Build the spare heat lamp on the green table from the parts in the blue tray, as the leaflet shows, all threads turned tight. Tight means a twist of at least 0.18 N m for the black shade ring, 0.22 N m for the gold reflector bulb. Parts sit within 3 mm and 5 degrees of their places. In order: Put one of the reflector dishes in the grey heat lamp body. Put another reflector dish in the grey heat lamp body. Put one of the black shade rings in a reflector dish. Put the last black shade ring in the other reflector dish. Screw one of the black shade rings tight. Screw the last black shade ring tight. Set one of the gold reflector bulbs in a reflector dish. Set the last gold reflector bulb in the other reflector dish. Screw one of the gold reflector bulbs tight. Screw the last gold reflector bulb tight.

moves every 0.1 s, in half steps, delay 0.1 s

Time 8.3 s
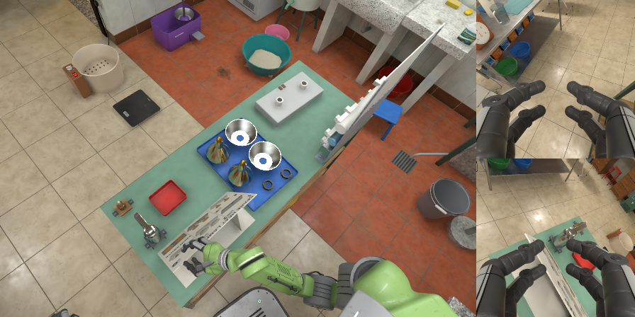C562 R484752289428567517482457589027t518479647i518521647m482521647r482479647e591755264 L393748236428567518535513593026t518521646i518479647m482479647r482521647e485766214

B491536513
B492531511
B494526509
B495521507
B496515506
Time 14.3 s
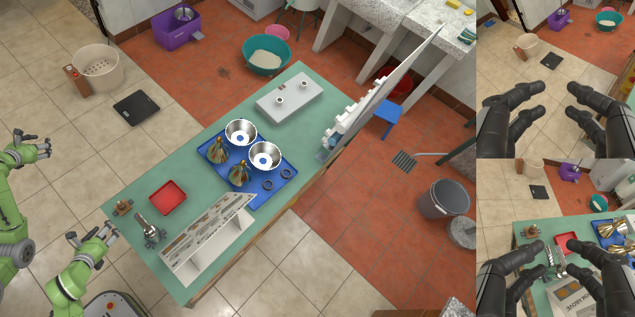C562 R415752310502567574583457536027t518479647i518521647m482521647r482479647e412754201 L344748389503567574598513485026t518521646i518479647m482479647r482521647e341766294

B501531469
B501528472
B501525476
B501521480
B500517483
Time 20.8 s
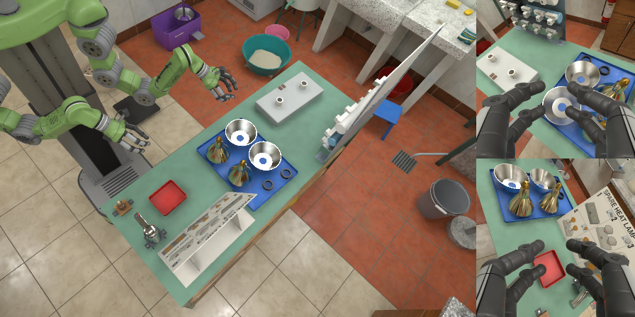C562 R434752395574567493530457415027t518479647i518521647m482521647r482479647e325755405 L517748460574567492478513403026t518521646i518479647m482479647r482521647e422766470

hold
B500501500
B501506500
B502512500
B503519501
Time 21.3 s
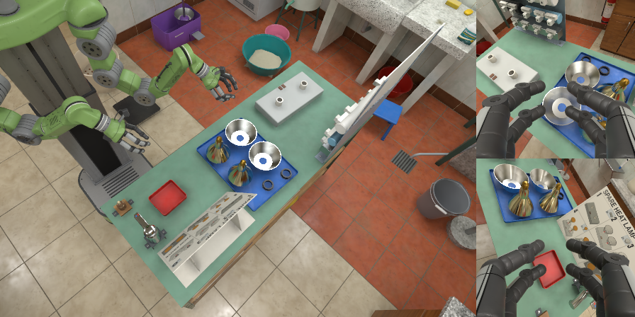C562 R434751395574567493530457415027t518479647i518521647m482521647r482479647e326754406 L517747460574567492478513403026t518521646i518479647m482479647r482521647e423766470

B504526502
B505533502
B505538501
B506543502
B507548502
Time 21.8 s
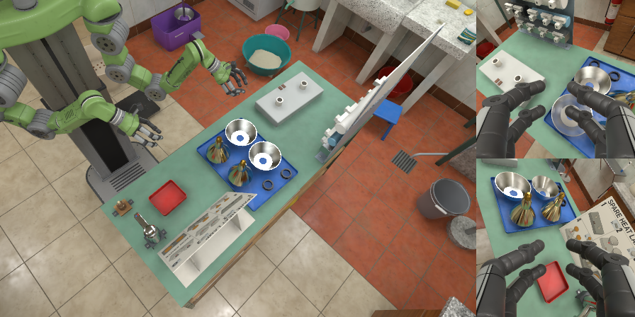C562 R447752403574567493531458415027t518479647i518521647m482521647r482479647e338754414 L529748469574567493479513403026t518521646i518479647m482479647r482521647e435766479

B507552503
B508555503
B508558503
B509561502
B509562503
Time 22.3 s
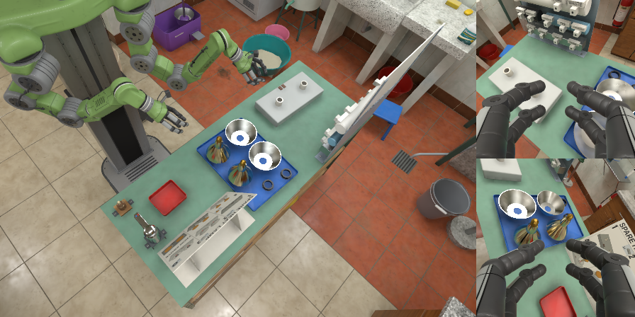C562 R470752421574567494532457415027t518479647i518521647m482521647r482479647e362754430 L553747487574567493480513403026t518521646i518479647m482479647r482521647e459766496

B509562503
B508561503
B508560503
B509559503
B508556502
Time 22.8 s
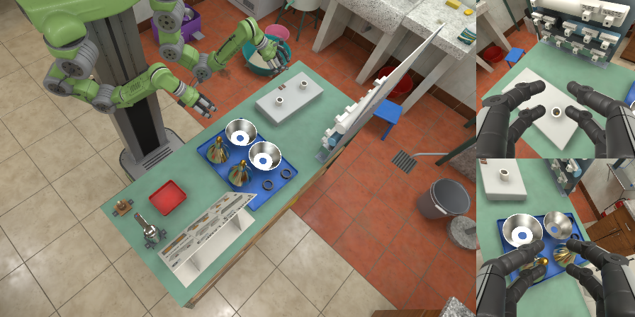C562 R499752441574567495533457416027t518479647i518521647m482521647r482479647e389754449 L580748509574567494481513403026t518521646i518479647m482479647r482521647e485766516

B507552502
B507548502
B507544502
B506538502
B504532502
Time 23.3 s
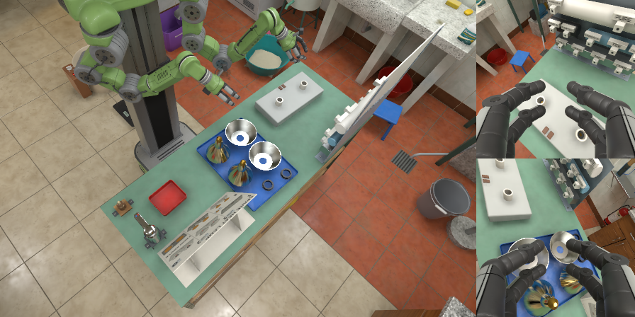C562 R521752458574567495533457416027t518479647i518521647m482521647r482479647e412755465 L602748526574567495482513403026t518521646i518479647m482479647r482521647e507766532

B504526502
B503520501
B502513500
hold
hold
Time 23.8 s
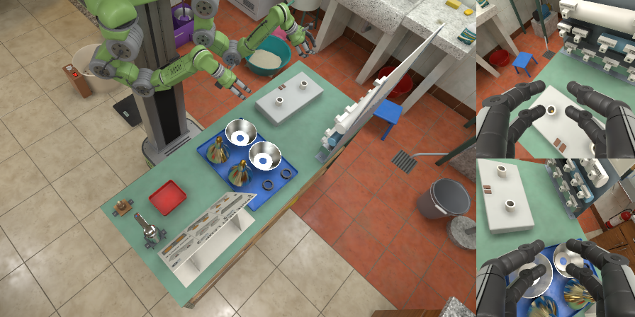C562 R532752466574567495534457416027t518479647i518521647m482521647r482479647e422755472 L613748535574567495482513402026t518521646i518479647m482479647r482521647e518766540

hold
hold
hold
hold
hold
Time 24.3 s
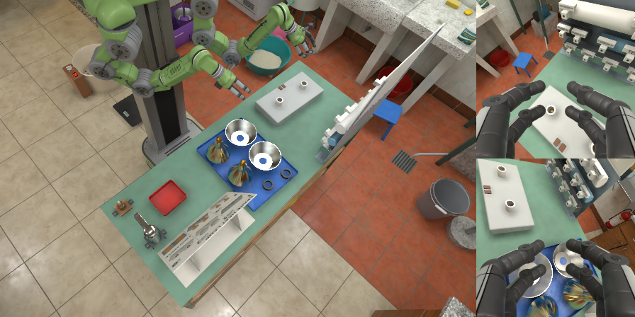C562 R531752465574567496533457416027t518479647i518521647m482521647r482479647e423754472 L612747534574567495482513402026t518521646i518479647m482479647r482521647e518766540

hold
hold
hold
R496502500 L496500500
R498514500e502514500 L498514500e500514500
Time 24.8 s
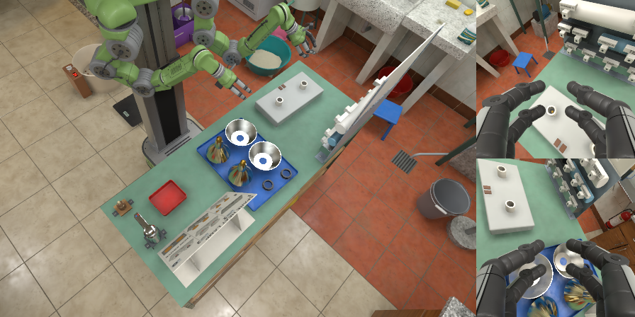C562 R532752466574567496533457416027t518479647i518521647m482521647r482479647e423754473 L612748534574567495482513402026t518521646i518479647m482479647r482521647e518766540

R498530500e500532500 L498530500e500532500
R498542500e500542500 L498542500e500542500
R498540500e500542500 L498538500e500542500
R496530500e502536500 L496530500e504536500
R496514500 L496514500
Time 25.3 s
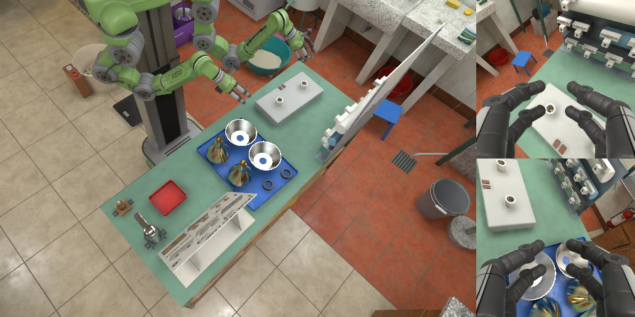C562 R532760466574567496534457416027t518479647i518521647m482521647r482479647e423762473 L613756534574567495482513402026t518521646i518479647m482479647r482521647e518774540

hold
R496498502
hold
L496498500
R498500498
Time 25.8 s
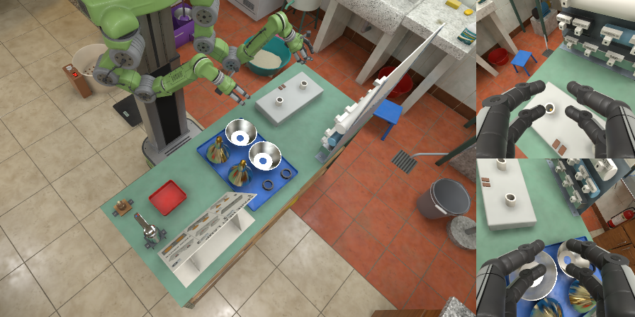C562 R532762466574567496533457416027t518479647i518521647m482521647r482479647e423765473 L613758535574567495482513402026t518521646i518479647m482479647r482521647e518776540

R498502494508502506500e514500496 L494504490500504502500
R498508488520504512500e532498493 L490512478498508506500
R500516478535510525500e552486485 L483524456496516510500e498502498
R503522468549514537500 L479536436494522514500
R505530460557518549500e583462460 L476546421494528518500
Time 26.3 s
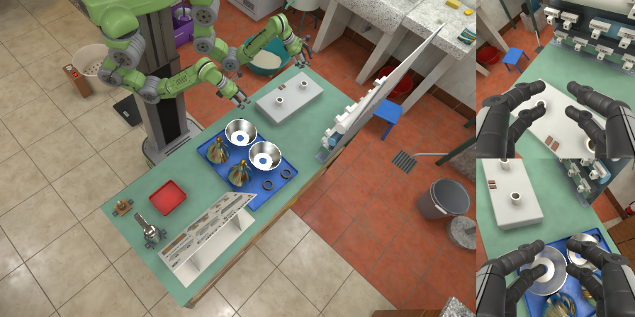C562 R532765463565576506533479408027t518479647i518521647m482521647r482479647e429764471 L610762528570570488473510404026t518521646i518479647m482479647r482521647e517777540

R503538454559522555500e587456450 L472552411494532520500e496502494
R503550448555522555500 L470558405492534522500
R499566444547522553500 L470560399490536522500
R495584442535518543500 L466562395488540522500
R493598438523512531500 L466562393486540522500
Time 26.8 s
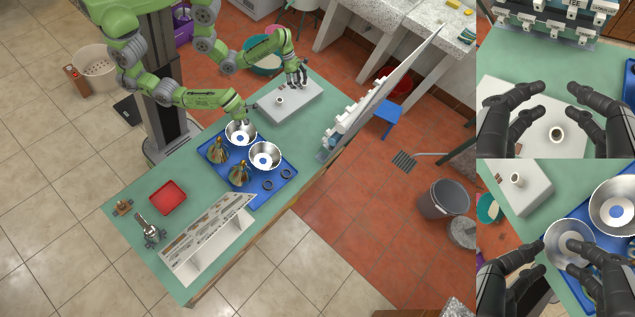C562 R533779450528588538511536407027t518479647i518521647m482521647r482479647e448751458 L603778502549580465446496416026t518521646i518479647m482479647r482521647e515778536

R491604436514508518500e527526459 L466564395486540522500
R491602434506504510500e519538464 L468564395484540520500e512502482
R493588444500502504500 L468564393484540520500
R495564456498502502500 L468562393482540518500
R495544474 L466566395480538518500
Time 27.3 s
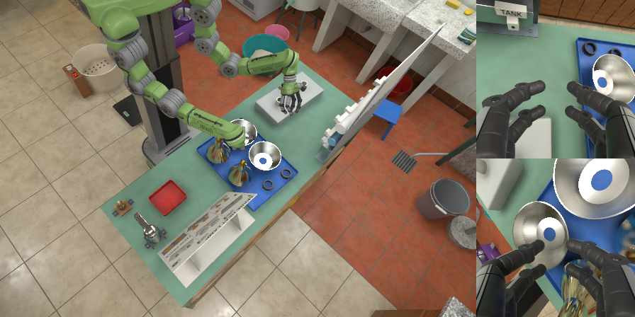C562 R532804434517587546500546411027t518479647i518521647m482521647r482479647e455755448 L594795473516580442423474442026t518521646i518479647m482479647r482521647e518778532

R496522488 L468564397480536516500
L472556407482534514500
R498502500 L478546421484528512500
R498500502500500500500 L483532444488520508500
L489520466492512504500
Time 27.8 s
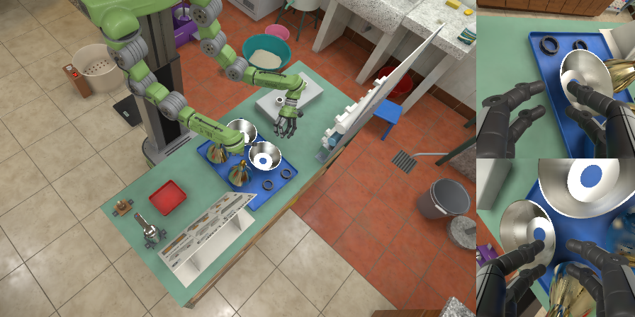C562 R531808431517588545500546411027t518479647i518521647m482521647r482479647e456757446 L586810448486570430414456473026t518521646i518479647m482479647r482521647e525777525

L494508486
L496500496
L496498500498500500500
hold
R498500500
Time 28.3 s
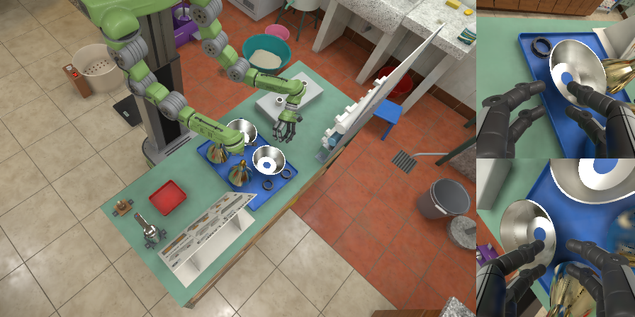C562 R531808432517588545500546411027t518479647i518521647m482521647r482479647e456757446 L585812445483568429414454477026t518521646i518479647m482479647r482521647e527776523

R498506502 L502500496
R500512506 L506500488
R502524514 L511504476
R504536522 L511510464
R505548526500500498500 L509522456
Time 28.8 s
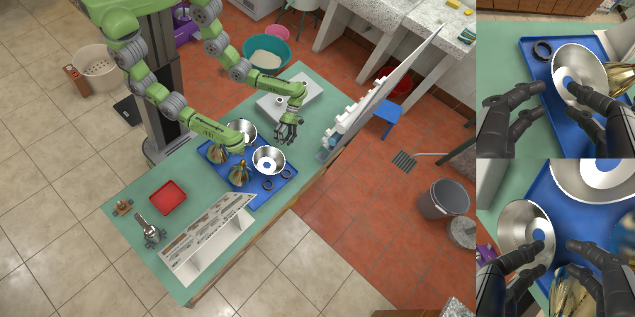C562 R532812434517588545500546411027t518479647i518521647m482521647r482479647e456758447 L588813441482568429414454477026t518521646i518479647m482479647r482521647e529775521

R507552528 L503532450
R507548526 L495538450
R506536520t500501500i500499500m500499500r500501500 L489538454
R502524514t500505500i500495500m500495500r500505500 L489534462
R498514510 L489524472
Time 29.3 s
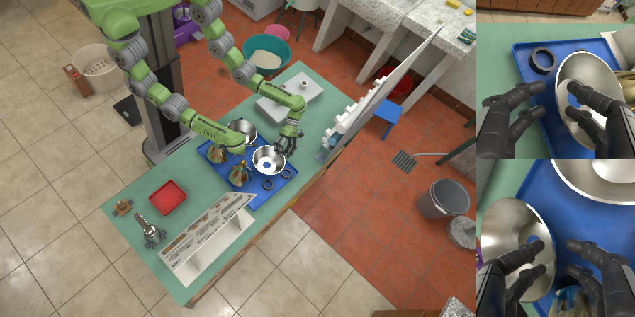C562 R534824440517587545500546411026t518479647i518521647m482521647r482479647e456764449 L588822429482568429414454478026t518521646i518479647m482479647r482521647e533771514

R498506506t500505500i500495500m500495500r500505500 L492514484t500495500i500505500m500505500r500495500
R498500502t500505500i500494500m500494500r500505500 L494508492
Rt500505500i500495500m500495500r500505500 L496502496t500495500i500505500m500505500r500495500
Rt500505500i500494500m500494500r500505500 Lt500495500i500505500m500505500r500495500
Rt500505500i500494500m500494500r500506500 Lt500495500i500505500m500505500r500495500
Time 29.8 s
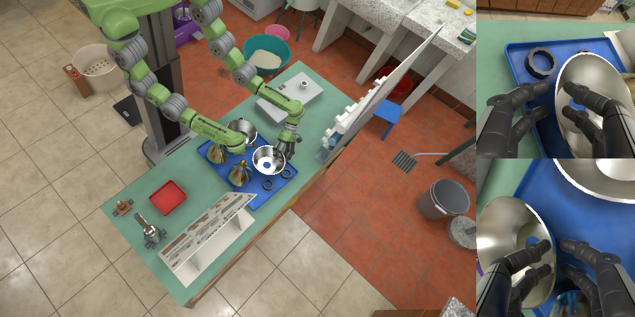C562 R535826441518588545500546411009t518488647i518513647m482513647r482487647e456765450 L587826425482568429414454477016t518516646i518484647m482484647r482516647e533770511

Rt500505500i500494500m500494500r500506500 Lt500495500i500505500m500505500r500495500
Rt500505500i500494500m500494500r500506500 Lt500495500i500505500m500505500r500495500
Rt500501499i500497499m500497499r500503499 Lt500495500i500505500m500505500r500495500
Rt500511494i500482491m500483491r500517491 Lt500495500i500505500m500505500r500495500
Rt500521487i500469480m500470480r500531480 Lt500501500i500505500m500505500r500495500
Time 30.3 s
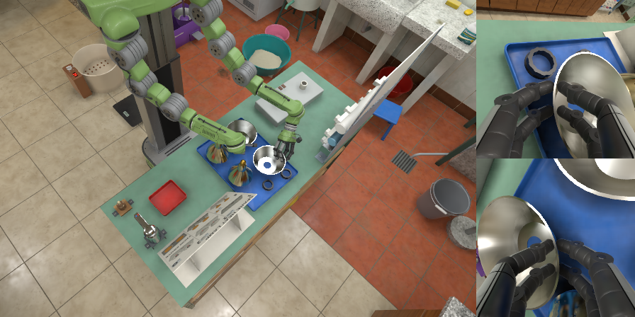C562 R534826441518588545500546411000t518492647i518508647m482507647r482492647e456765450 L587826425483568429414454477001t518508647i518491647m482491647r482509647e533770511

Rt500526483i500464473m500464473r500537473 Lt500495497i500508496m500509496r500492496
Rt500525484i500465474m500465475r500536475 Lt500484491i500522487m500522487r500478487
Ri500465475r500535475 Lt500474485i500533477m500533477r500466476
Lt500474484i500534476m500535475r500464475
R498496502 Lm500534476
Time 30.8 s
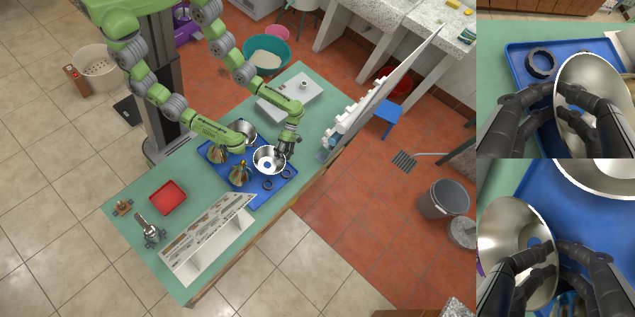C562 R535826441518588545500546411000t518494645i518506646m482505646r482494646e456765450 L587826425483568429414454477000t518506645i518494646m482494645r482507646e533770511

hold
hold
hold
R498494500 L498492502
R498484500 L498484502
R498470502 L498468506500498500500
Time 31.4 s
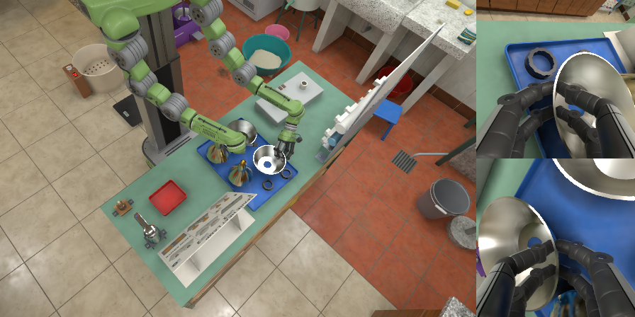C562 R535825441518588545500546411000t518494645i518506646m482505646r482494646e456764450 L587825425483568429414454477000t518506645i518494646m482494645r482506646e533770511

R498456504 L498456514500496500500
R504436510500502500500 L499446534502490500500
R512422520500504500500e510476504 L503444558504482500500e488510516
R521412532500506500500 L508452586506472502500e461534547
R529404545500508500500 L512460608508462502500
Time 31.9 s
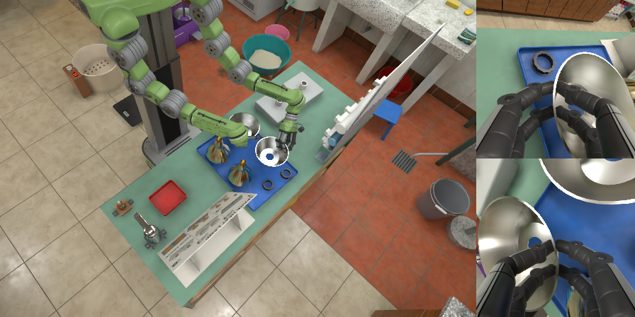C562 R537809443519588544498545411000t518494645i518506646m482505646r482494646e456760451 L588813434490570429417455467000t518506645i518494646m482494645r482506646e528773516

R535398553502510502500 L511470622508458502500
R541388557502510500500 L515466624508458500500
R539390557500512500500 L513472626506458500500
R539390557500512500500 L513470626506458500500
R539394559500512500500 L513470624504456500500
